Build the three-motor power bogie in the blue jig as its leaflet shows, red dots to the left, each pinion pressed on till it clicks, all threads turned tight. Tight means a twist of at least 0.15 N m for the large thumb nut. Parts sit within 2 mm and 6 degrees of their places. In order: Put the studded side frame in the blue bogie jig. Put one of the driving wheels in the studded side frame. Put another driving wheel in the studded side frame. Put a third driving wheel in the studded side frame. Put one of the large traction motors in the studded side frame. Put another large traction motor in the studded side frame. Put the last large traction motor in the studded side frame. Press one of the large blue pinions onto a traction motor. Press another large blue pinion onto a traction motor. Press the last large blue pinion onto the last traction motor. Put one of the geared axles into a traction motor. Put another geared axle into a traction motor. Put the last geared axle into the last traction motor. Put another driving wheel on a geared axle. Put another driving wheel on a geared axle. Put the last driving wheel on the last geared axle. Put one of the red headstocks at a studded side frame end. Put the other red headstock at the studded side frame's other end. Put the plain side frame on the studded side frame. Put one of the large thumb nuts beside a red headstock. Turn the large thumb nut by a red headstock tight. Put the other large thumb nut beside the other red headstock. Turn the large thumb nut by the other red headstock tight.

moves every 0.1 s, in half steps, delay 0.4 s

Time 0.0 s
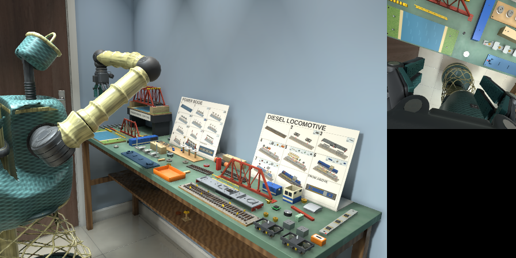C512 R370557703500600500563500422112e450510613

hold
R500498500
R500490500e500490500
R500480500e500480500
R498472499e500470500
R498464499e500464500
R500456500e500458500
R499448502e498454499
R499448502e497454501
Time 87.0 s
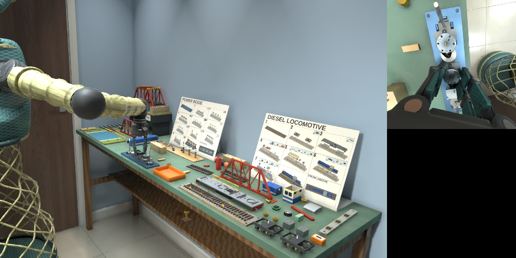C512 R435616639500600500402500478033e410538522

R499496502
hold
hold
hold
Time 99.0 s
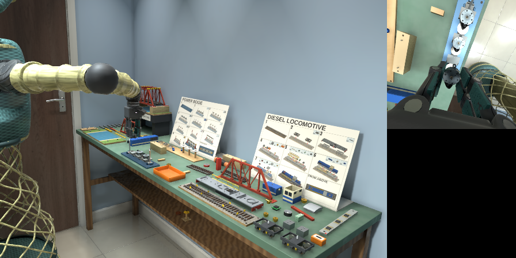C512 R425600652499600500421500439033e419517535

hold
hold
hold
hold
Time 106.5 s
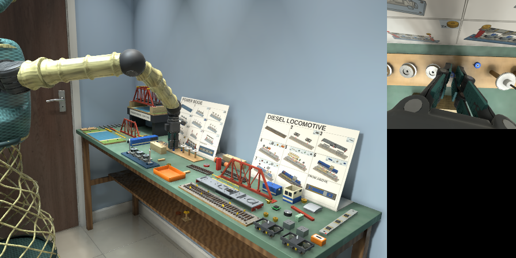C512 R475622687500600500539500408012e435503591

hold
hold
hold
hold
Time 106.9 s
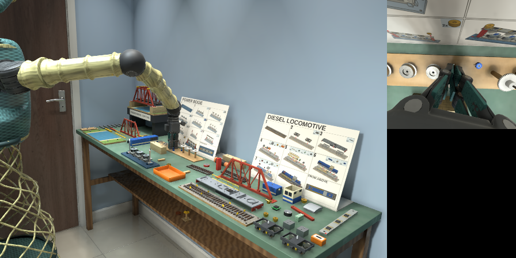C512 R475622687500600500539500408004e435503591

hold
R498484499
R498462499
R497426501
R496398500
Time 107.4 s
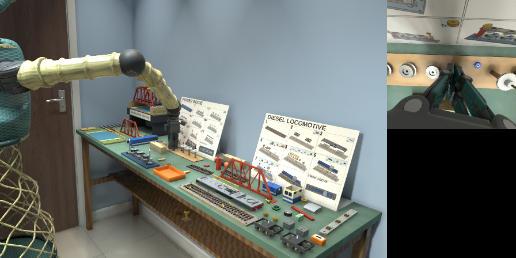C512 R475622687500600500539500408004e435503590

R493392489
R485404473499498502500
R471436442499494502500
R457466413499490502500
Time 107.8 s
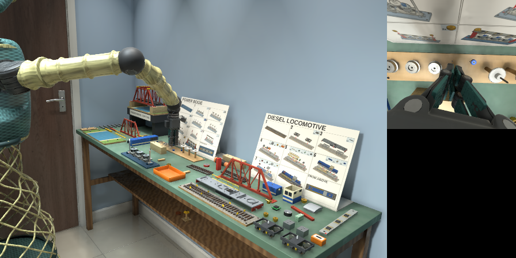C512 R475611687500600500539500408003e434498585

R447488396500486500500
R444496389500484500500
R445502395499486502500
R448502401497486501500
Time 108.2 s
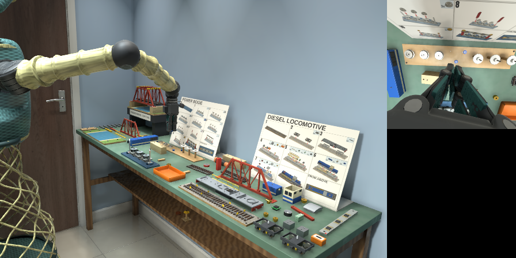C512 R469593675500600500543500410003e430497567

R452502408497486501500
R454500411499486502500
R455502414497488501500e440608415
R457510418497490501500e440592428
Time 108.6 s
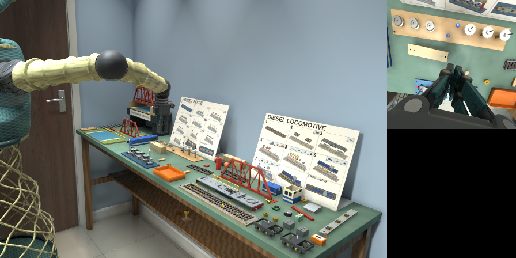C512 R460592655500600501551501414003e421513539

R463518428497492501500e441578438
R473530450497494501500
R484538475
R493544492
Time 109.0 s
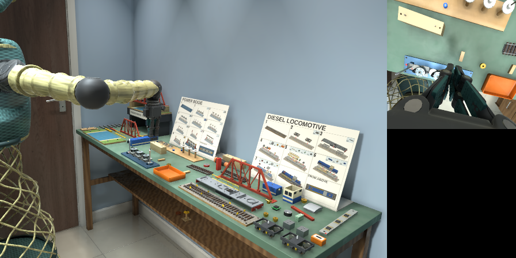C512 R449593633500600501560501420003e408536519

R496546500
R497540501
R500532500
R500518500
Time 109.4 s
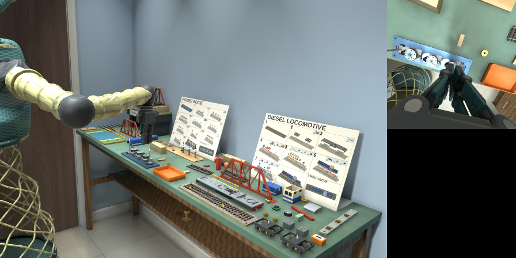C512 R445600626500600500562500421003e402544514

hold
hold
hold
hold
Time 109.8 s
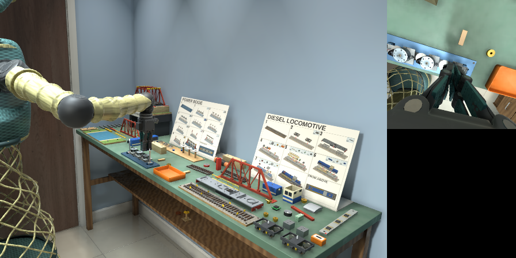C512 R445608626500600500562500421003e402543514

hold
hold
R500500500
R500504500
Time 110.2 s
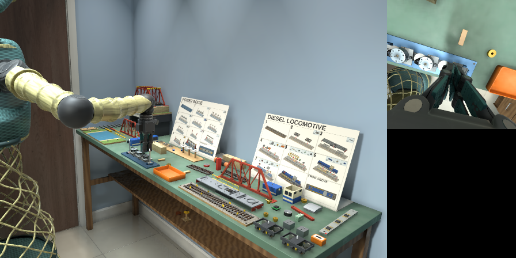C512 R445608626500600500562500421003e402543514

R499506502
R497508501
R498510499
R500510500
R500512500
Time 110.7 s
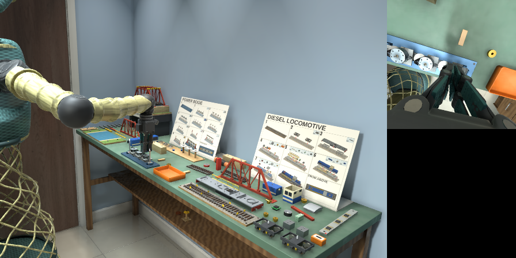C512 R445609626500600500562500421003e402543514

R500500500
hold
hold
hold
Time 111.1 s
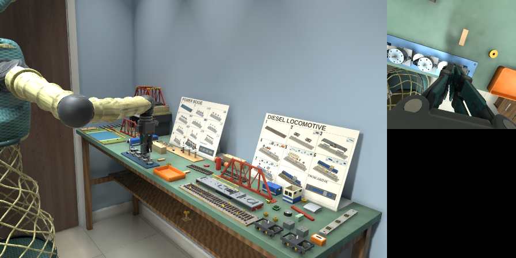C512 R445610626500600500562500421003e402543514

hold
hold
hold
R499500502
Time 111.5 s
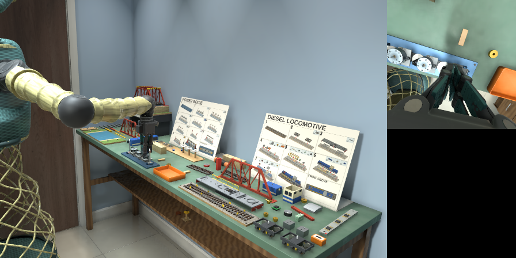C512 R446610626500600500562500421003e402543514

R499502502
hold
R497502501
R496500500
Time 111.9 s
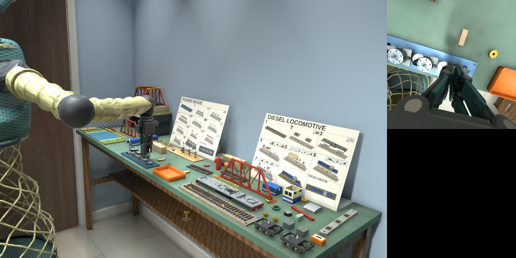C512 R445610626500600500562500421003e402543514

R498500499
hold
R500498500
hold
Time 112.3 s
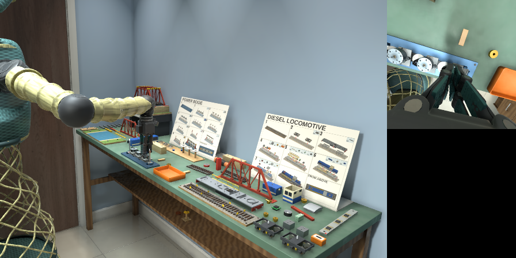C512 R445610626500600500562500421003e402543514

R501498503
hold
hold
R497500501
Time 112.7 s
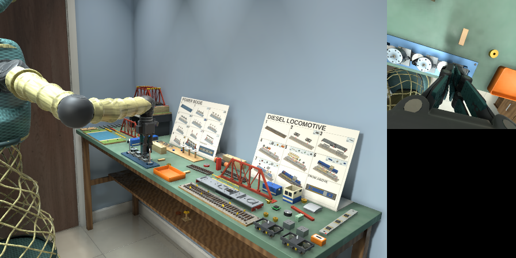C512 R445610626500600500562500421003e402543514

hold
hold
hold
hold
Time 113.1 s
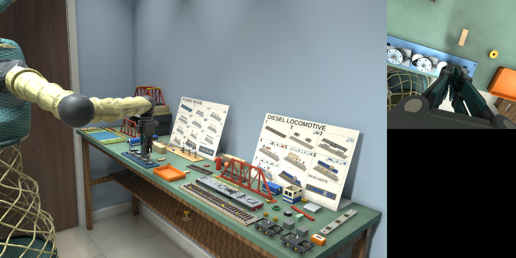C512 R446610626500600500562500421003e402543514

R498500499
R498504499
R499506502
R499506502
hold
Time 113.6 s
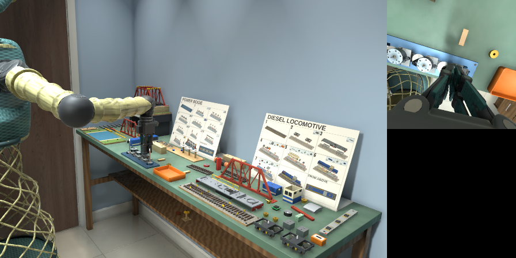C512 R445611626500600500562500421003e402543514

hold
R500502500
R500506500
R500508500
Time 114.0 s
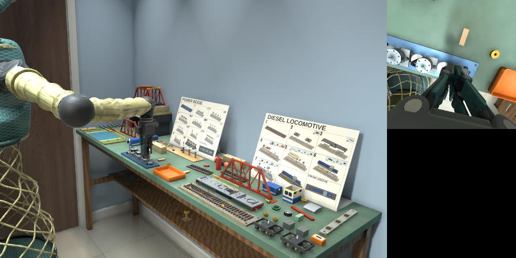C512 R445612626500600500562500421003e402543514

R500512500
R500514500
R500516500
R500520500
R498522499
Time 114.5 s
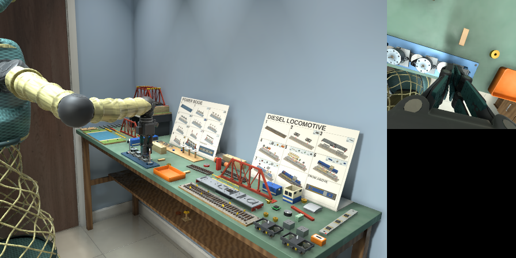C512 R445612626500600500562500421003e402543514

hold
hold
R500526500
R500528500
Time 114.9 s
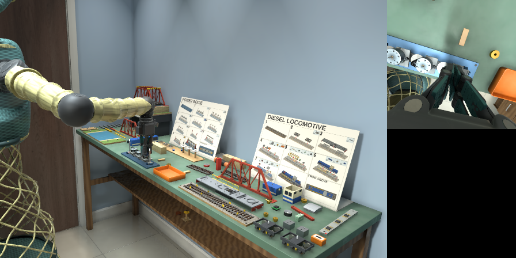C512 R445612626501600500562500421003e402542514

hold
hold
R498512499
R498498499501502503521
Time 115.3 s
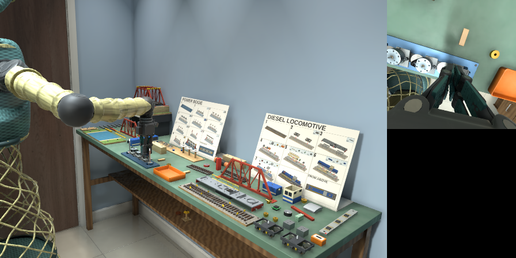C512 R445612626501600500562499421003e403542514

R500496500
R499496502500500500500
hold
R496494502
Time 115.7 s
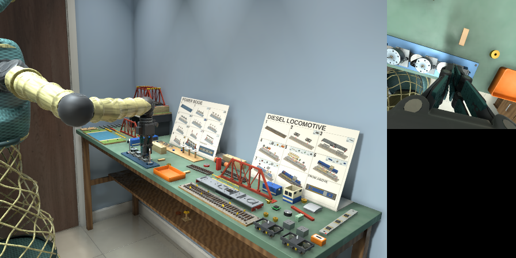C512 R445612626500600500562500421003e402543514

R496482502
R497466501
R499440502
R502422508500500500507
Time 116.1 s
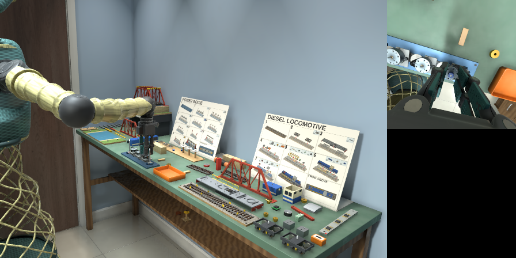C512 R446612626500600500561500421027e402543514

R513432526500504500500
R526454547500508500500
R539476569500512500500
R549492583500516500500
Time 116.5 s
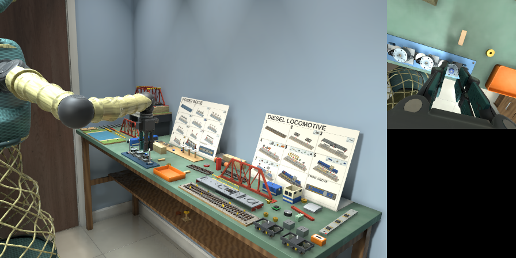C512 R446599627500600500561500421028e402543514

R551498592500520500500
R552498594500524500500
R552498599500524500500
R554498603501524498500
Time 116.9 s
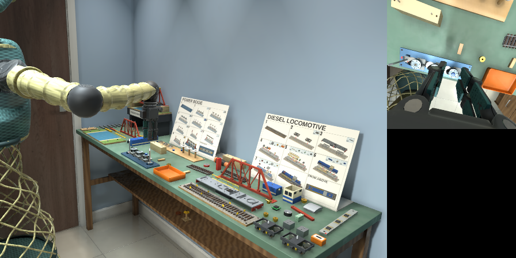C512 R454593640500600500554500416034e414526527

R554500603501524498500
R553502600501522498500
R544520580501516498500
R531546555501508498500
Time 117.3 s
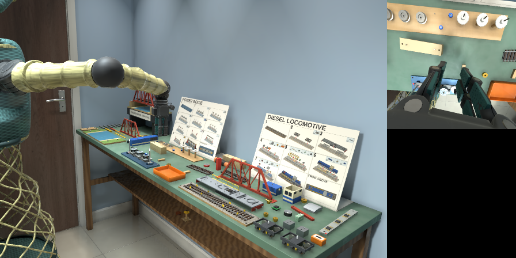C512 R466593661499600500538500408034e426504552

R519568527
R509582508
R500576500
R497554498
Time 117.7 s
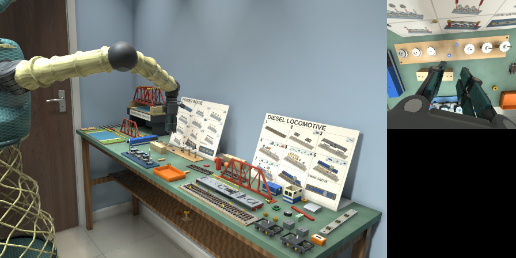C512 R475598679499600499527499404034e432497575

R497528498501502498500
R498510499
hold
hold
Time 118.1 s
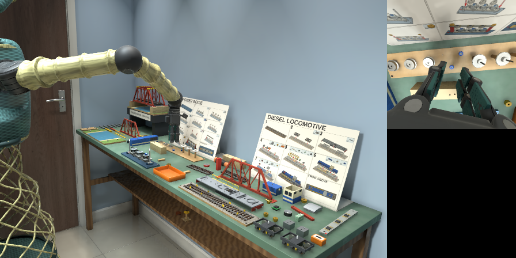C512 R476613680500600500527500404034e434501581

hold
R498516499500500500480
R500534500
R500536500
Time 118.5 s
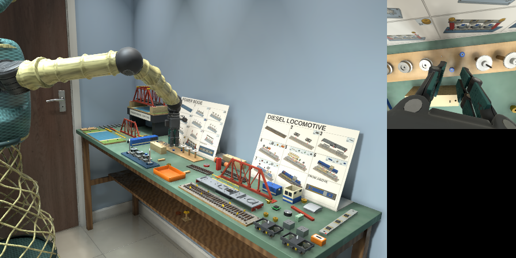C512 R476615680500600500526500404034e434502581

R500528500
R498514499
R500504500
hold
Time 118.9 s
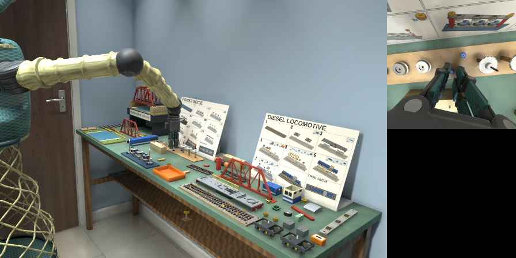C512 R476621680500600500526500404014e435503583

R497500501500500500486
R497498501
hold
hold
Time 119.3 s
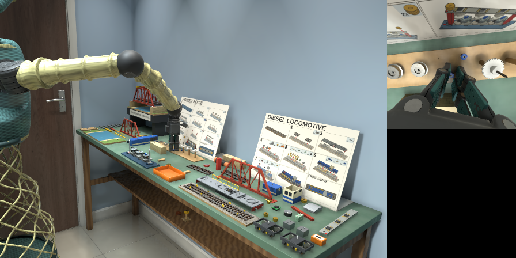C512 R476623680500600500526500403014e435504584

hold
hold
hold
hold
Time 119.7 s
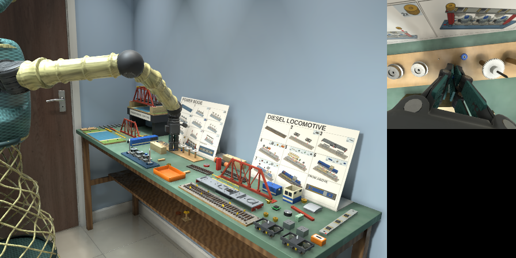C512 R476623680500600500526500404004e435504584

R498480499
R498458499
R497422501
R496394500
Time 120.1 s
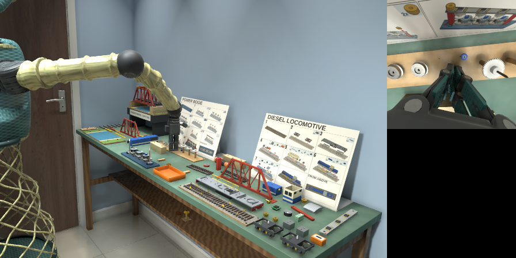C512 R476622680500600500526500404003e435504584

R487390490500498500500
R473404475500496500500
R448438450499488502500
R426470428499480502500e474528393
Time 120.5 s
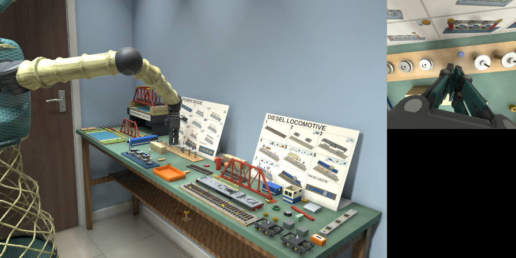C512 R476604680500600501526500404003e433499578

R414490414499474502500e469556381
R408498408499472502500
R407502410497470501500
R407502412497472501500
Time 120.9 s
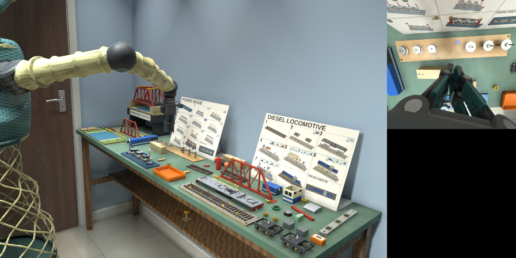C512 R464593667501600501537501407003e429500560

R416506422499476502500
R427516430499480502500
R451528453497488501500
R473538475
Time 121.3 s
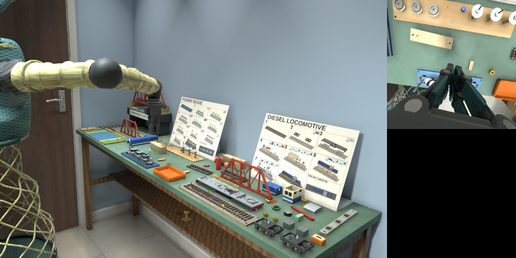C512 R447592650501600501553500415003e419518534

R489546491499498502500
R494548499
R497542498
R500534500
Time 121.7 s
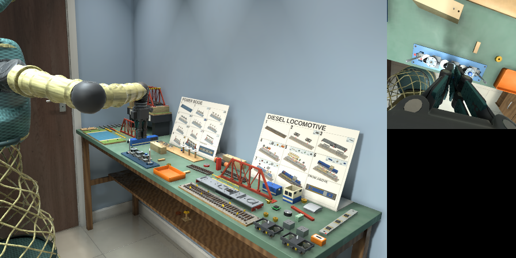C512 R436598639500600500561500421003e410533522

R499520502
hold
hold
hold
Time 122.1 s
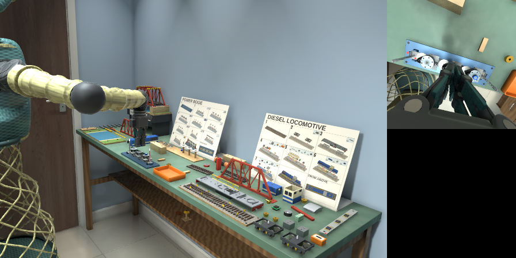C512 R435607639500600500562500421003e410532522

hold
hold
hold
R499500502
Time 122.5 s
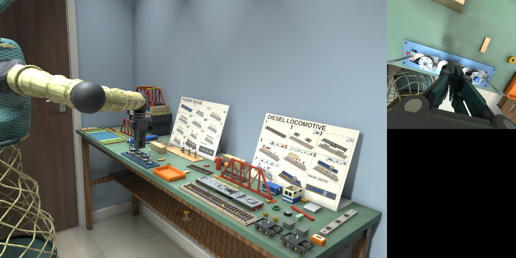C512 R435608639500600500562500421003e411532522

R499502502
R499506502
R498508499
R498510499
R498510499
R499510502
R499508502
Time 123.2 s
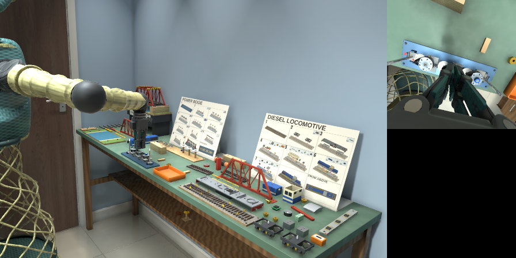C512 R435610639500600500562500421003e411532523

R500504500
R500502500
hold
hold
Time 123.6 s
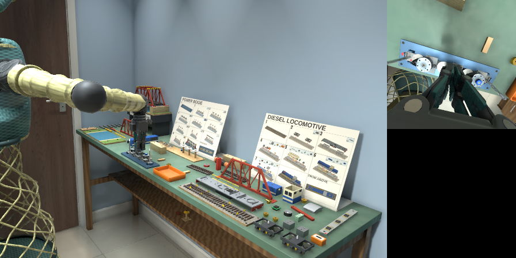C512 R435612639500600500562500421003e411531523

hold
hold
R499502502
R499504502
R499508502
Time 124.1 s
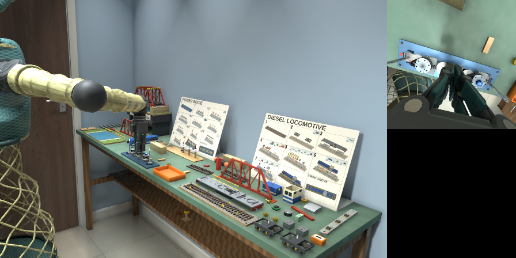C512 R435612639500600500562500421003e411531523

R500512500
R500514500
R500516500
R500520500
R500524500
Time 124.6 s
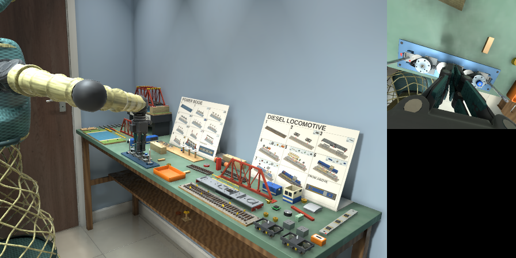C512 R435612639500600500562500421003e411531523

R500526500
R500528500
hold
hold
R500512500
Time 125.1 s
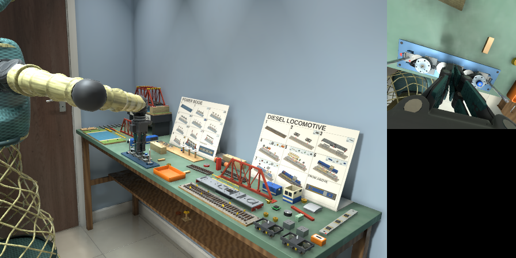C512 R435613639500600500562500421003e412531523

R500500500499502502521
R500498500
hold
hold
R496496502
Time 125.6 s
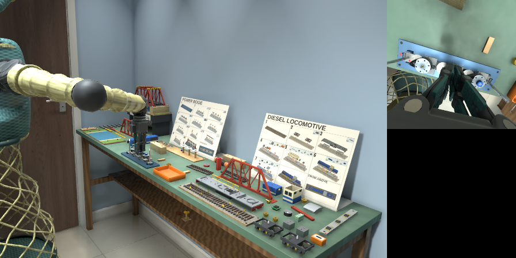C512 R435613639500600500561500421004e412531523

R497480501
R500460500
R502432504
R508416509500500500507
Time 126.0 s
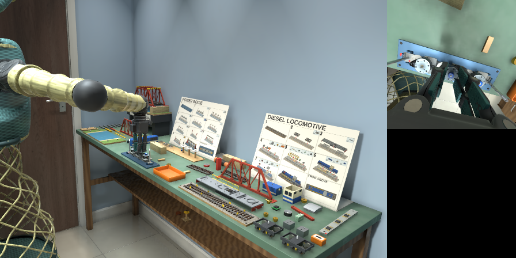C512 R435612639500600500561500421027e412531523

R531430527500506500500
R556458546500514500500
R582482566500522500500
R599494577500528500500
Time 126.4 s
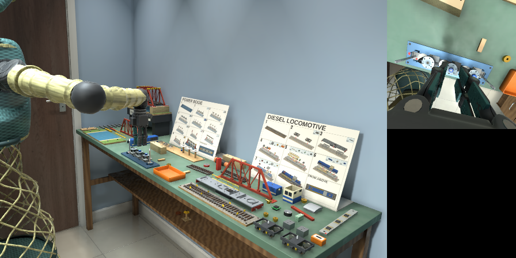C512 R437597640500600500561500420030e411532522

R602498579498532499500
R603498582499536497500
R603498582501536498500e538440619
R602500579501534498500
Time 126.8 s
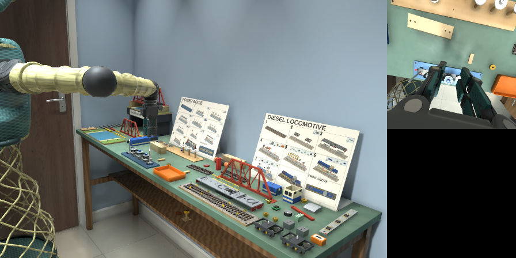C512 R453593653499600500548501412034e421513539

R593508572501528498500
R579520564501522498500
R552546542501512498500
R526572519
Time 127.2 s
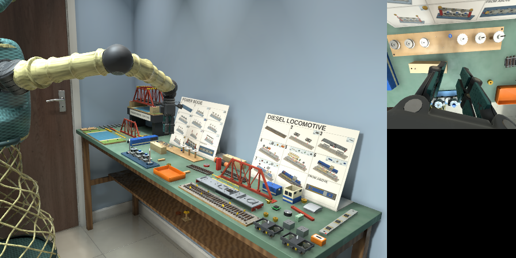C512 R478593672499600499521500402034e430498565

R510570503
R503550499
R498524499
R496508500
